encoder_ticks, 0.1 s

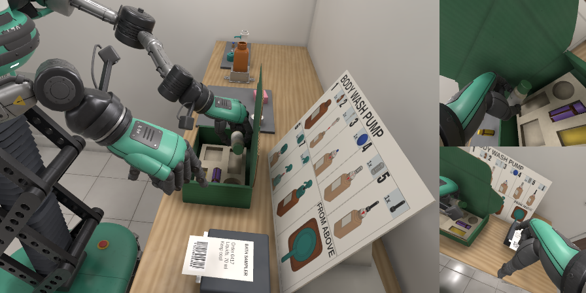R joints 40 68 -33 113 64 -65 41, 502 -266 188, -1 24 -97, 100 0 -1, 72, tips 15 -12 123, 15 105 124, 6 44 75, -10 40 66, -21 39 60. L joints 68 11 -82 74 14 -81 71, 608 12 83, 20 24 -95, -97 -10 -23, 15, tips 15 -27 124, 15 -68 125, 7 -45 63, -10 -42 56, -22 -42 51. Torso joints 334. Base. Camera 611 -642 535, -6 81 -59, 99 10 4
2498,2821,1674,3338,2781,1305,2510,72,15,-12,123,15,105,124,6,44,75,-10,40,66,-21,39,60,2821,2169,1120,2892,2209,1121,2860,15,15,-27,124,15,-68,125,7,-45,63,-10,-42,56,-22,-42,51,334,0,0,2048

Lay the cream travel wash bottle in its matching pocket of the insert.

2498,2822,1674,3339,2782,1305,2510,72,15,-12,123,15,106,124,6,44,75,-10,40,66,-21,38,60,2827,2135,1075,2837,2214,1132,2830,1,16,-43,120,17,-51,120,7,-45,62,-11,-42,57,-21,-41,52,333,0,0,2048
